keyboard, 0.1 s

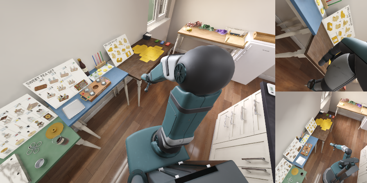R 87 572 536, 36 88 30, -64 0 77, 24, tips 15 20 125, 15 74 126, 7 43 74. Base. Head -13 53. Camera 798, 0 80 61, 100 0 0

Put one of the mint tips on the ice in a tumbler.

B 23 0 -0.2
